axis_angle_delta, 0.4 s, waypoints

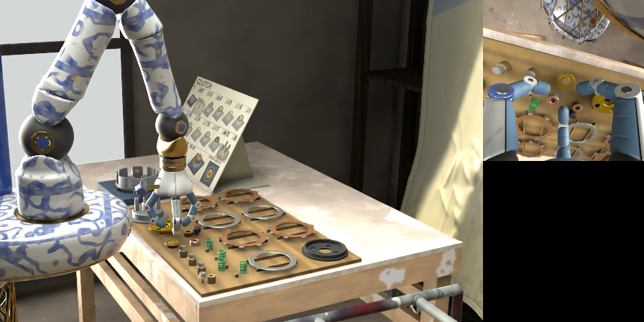R 332 42 54, 0 0 -100, 0 100 0, 44, tips 0 -30 132, 26 15 133, -26 15 133. Base. Camera 144 -1590 708, 20 94 -29, 98 -21 1

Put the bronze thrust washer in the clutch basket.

position: -0.5 0.2 -3.8; rotation: 0.00 0.00 -1.00 3.6; thumb: 0.0 0.0 0.1; index: 0.0 0.0 0.0; middle: 0.0 0.0 0.0
base: 0.0 0.0 0.0
